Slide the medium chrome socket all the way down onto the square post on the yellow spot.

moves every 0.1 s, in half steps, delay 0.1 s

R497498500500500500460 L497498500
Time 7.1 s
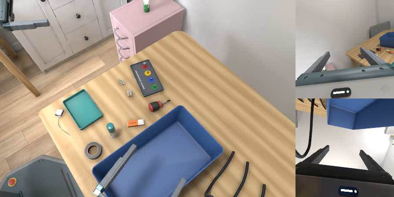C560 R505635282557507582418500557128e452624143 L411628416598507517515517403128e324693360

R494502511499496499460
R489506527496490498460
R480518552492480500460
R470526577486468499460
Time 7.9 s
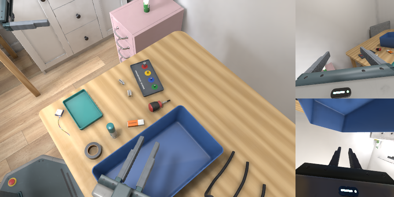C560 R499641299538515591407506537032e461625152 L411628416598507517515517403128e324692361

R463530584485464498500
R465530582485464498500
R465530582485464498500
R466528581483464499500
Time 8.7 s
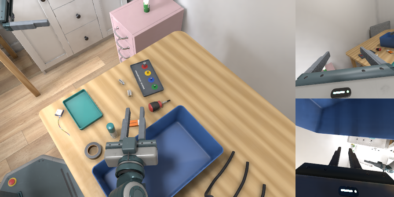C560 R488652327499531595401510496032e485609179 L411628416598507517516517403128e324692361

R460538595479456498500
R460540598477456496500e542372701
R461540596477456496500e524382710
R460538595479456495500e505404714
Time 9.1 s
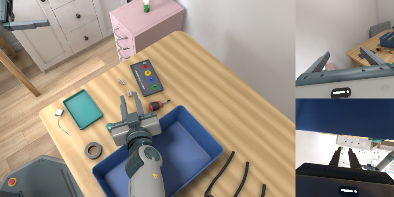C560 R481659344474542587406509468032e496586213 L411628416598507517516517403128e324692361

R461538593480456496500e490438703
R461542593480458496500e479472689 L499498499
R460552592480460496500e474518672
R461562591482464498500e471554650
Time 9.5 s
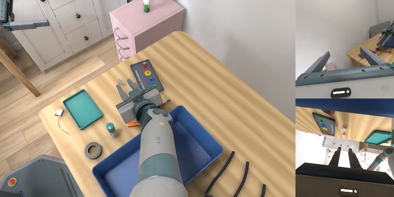C560 R476665358457549576415506448032e495579237 L411628416598507517515517403128e324692360

R464576585485468498500e470590629
R467586580487474498500e463606616
R475580567490480498500e460596600
R481562550493486498500e463576578
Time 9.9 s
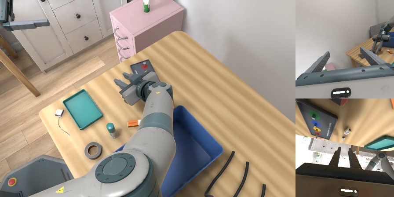C560 R470677372445556562426501433032e490590260 L411628416598507517515517403128e324692361

R488538531e474548551
hold
R497506503
hold
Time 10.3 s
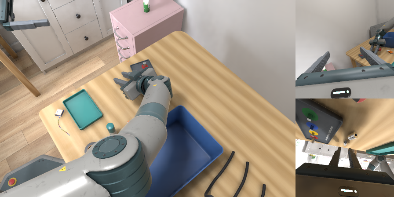C560 R469684378442558558429500429032e485599270 L411628416598507517515517403128e324693361

R499500499
hold
R499500499
R503508497
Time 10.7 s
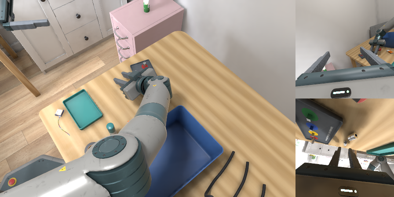C560 R469684378442558558429500429032e485599270 L411628416598507517515517403128e324693361

R504516496500498500500
R504526496
R503528497
R502524496e494538503
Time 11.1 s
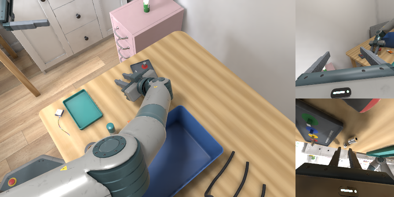C560 R469687378442558557430500429032e485602271 L411628416598507517515517403128e324693361

R500518497
hold
hold
hold
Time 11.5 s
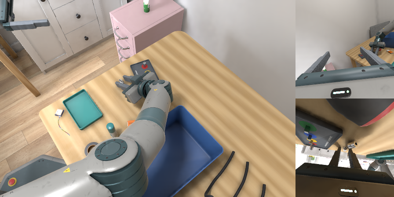C560 R469690378442558557430500429032e484606271 L411628416598507517515517403128e324692360

R500500497500500500468
hold
hold
hold
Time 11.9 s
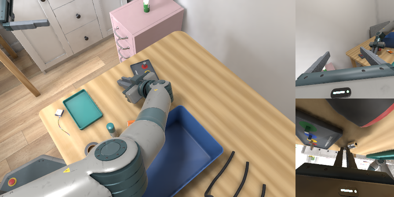C560 R469690378441558557430500429014e484606271 L411628416598507517515517403128e324692360

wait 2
R499486499
R499472499500500497500
R503458500499496490500
R507456499498492483500
R511464500494486473500
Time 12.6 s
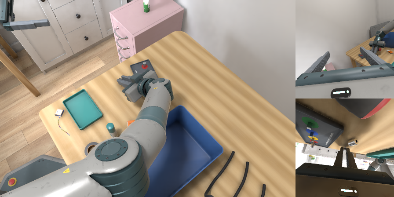C560 R470687378442559557430501428014e485603270 L411628416598507517515517403128e324692360

R513476502490480466500e483444538
R517482503487478460500e479446542
R521484505487478457500e479454539
R523484504489478456500e479456536
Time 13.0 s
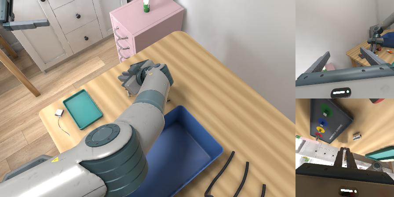C560 R472683379448570549438509422014e483593275 L411628416598507517515517403128e324692360

R523484504489478456500e476456536
R523482504489478456500e476460536
R523484504489478456500e473460539
R524484505489478456500e473468539
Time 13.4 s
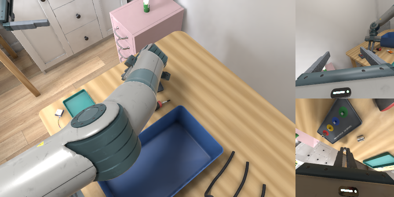C560 R475681379462584538452517414014e480586280 L411628416598507517515517403128e324693361

R524486505489478456500e470468539
R525490507489478456500e470478539
R525492507489478456500e472486537
R527494508489478456500e470490539
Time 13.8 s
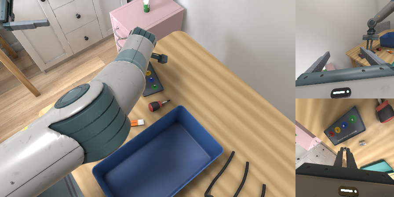C560 R479679381479594529468521408014e476580286 L411628416598507517515517403128e324692360

R527496508489478456500e472496534
R527500508489478456500e472502534
R528500509489480456500e475512532
R528500509489480456500e476516527
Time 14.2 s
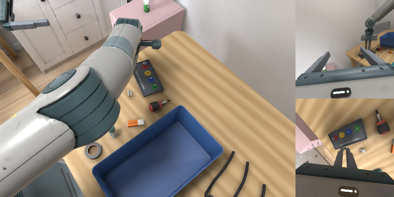C560 R484679382500598521485521403014e472578291 L411628416598507517515517403128e324692361

R529500511489478456500e478524529
R528500512489478456500e475522529
R529498511489478456500e475520529
R528496512489478456500e475524529
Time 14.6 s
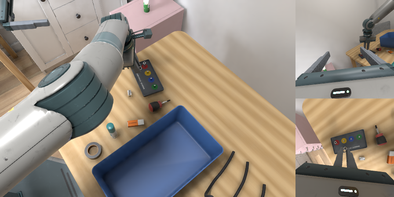C560 R489679384521596516501516401014e468580295 L411628416598507517515517403128e324693361

R527496511489478456500e479532525
R527498511490478457500e482536522
R525500512492480459500e482536519
R522508509493484466500e487546515
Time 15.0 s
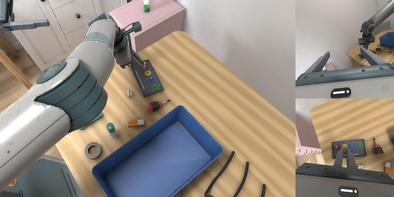C560 R494679387545588514518506402014e465585300 L411628416598507517515517403128e324692361

R514520506495488474500e490554512 Le503500503
R508526503e494548505
R503526500499496493500
hold
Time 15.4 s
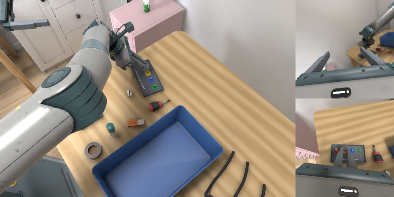C560 R496682388555582514525500403014e464591301 L411628416598507517515517403128e324693361

hold
hold
R500500497
hold
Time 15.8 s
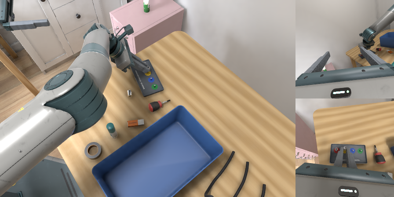C560 R496684388556582514525500403013e463593301 L411628416598507517515517403128e324693361

hold
hold
hold
hold
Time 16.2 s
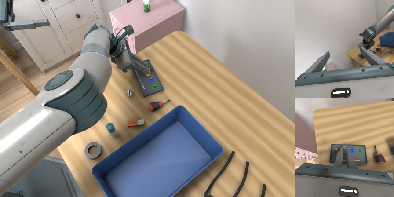C560 R496685388556582514525500403013e463593301 L411628416598507517515517403128e324693361

R497494497
hold
R496492496500500497500
R496492493500500494500
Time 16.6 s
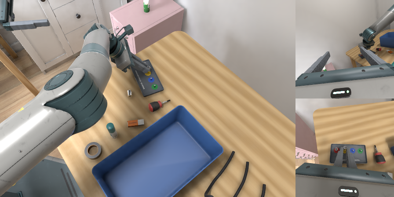C560 R496684388556582514526500403013e463593301 L411628416598507517515517403128e324693361

R495494494502500493500
R495494494502500493500
hold
hold
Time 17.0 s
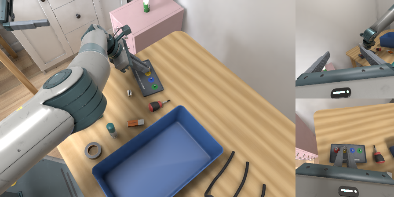C560 R496684388558580515525499403013e463592301 L411628416598507517515517403128e324693361

R499498496
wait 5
R499496496
hold
hold
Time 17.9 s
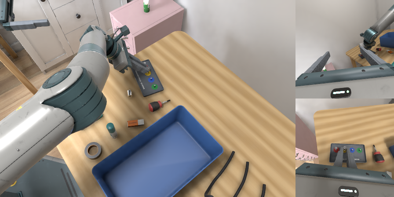C560 R495684387559579515525499403013e463592301 L411628416598507517515517403128e324693361

R499496496
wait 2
R499498499501502499500
hold
R500500500500500497500
R501502499500500497500e497518503
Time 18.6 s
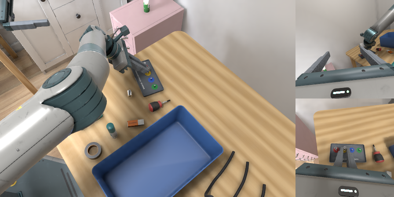C560 R495683387559579515525500403013e463592301 L411628416598507517515517403128e324693361

R501504499e500526500
R500506497501500499500e504532496
R500504497
R499504496
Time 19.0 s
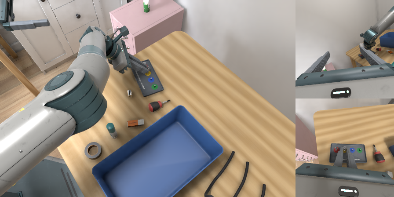C560 R495684388560579515525499403013e463594301 L411628416598507517515517403128e324693361

hold
hold
hold
hold
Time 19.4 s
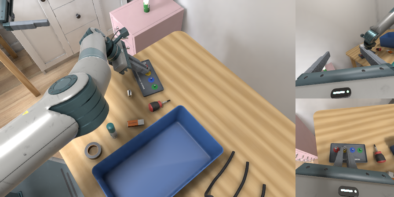C560 R495685387560578515525500403013e464596300 L411628416598507517515517403128e324692361

R500500497
R500502497
R500508497
R500510497
R500510497
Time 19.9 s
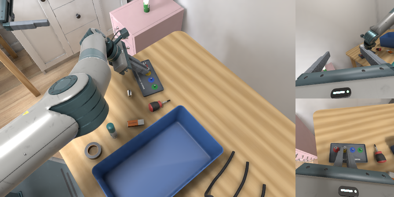C560 R495686387560578515525499403013e464596300 L411628416598507517515517403128e324692361

hold
R497502497
hold
hold
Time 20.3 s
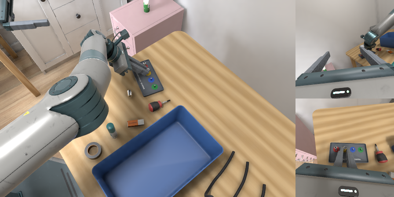C560 R496687388560578515525500403013e463597301 L411628416598507517515517403128e324692361

hold
R499500496500500500510
hold
R500498497
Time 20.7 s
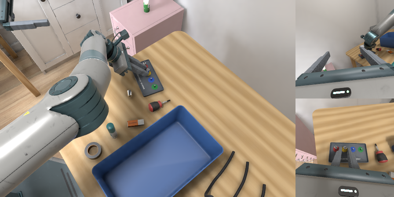C560 R495688387560578515525499403023e463597301 L411628416598507517515517403128e324692361

hold
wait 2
R497488497
R494476497
R492456497
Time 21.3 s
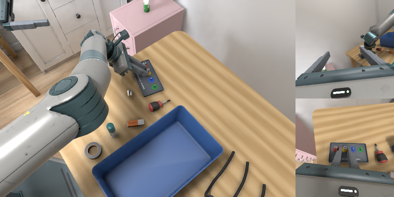C560 R495687387560578515525499403023e463597301 L411628416598507517515517403128e324692361

R487438495
R479416492
R469402488
R464392487
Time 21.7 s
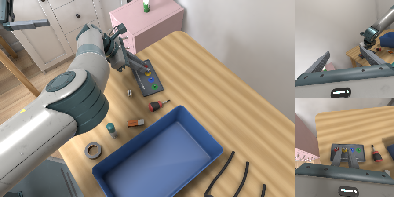C560 R494679387560578515525500403023e465591300 L411628416598507517515517403128e324692361

R462394486
R468414489
R476438492
R487464495
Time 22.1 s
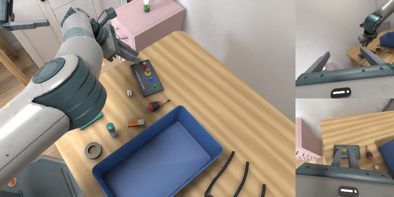C560 R488663386560578516525500403023e466579298 L411628416598507517515517403128e324692361

hold
R499492496
R499496496
hold
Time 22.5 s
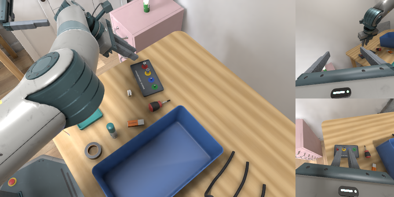C560 R486658385560578515525500403023e465576297 L411628416598507517515517403128e324693361

hold
hold
hold
hold
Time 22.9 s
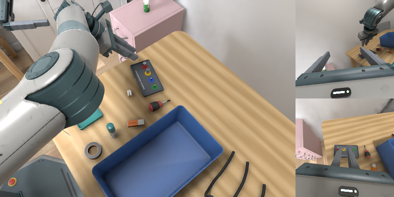C560 R486658385560578515525499403023e465576297 L411628416598507517515517403128e324692361

hold
hold
hold
hold
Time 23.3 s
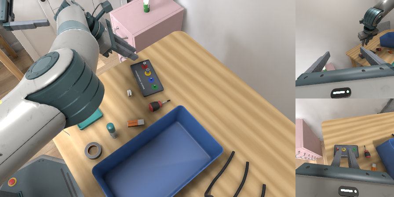C560 R486658385560578515525499403023e465576297 L411628416598507517515517403128e324692361

done
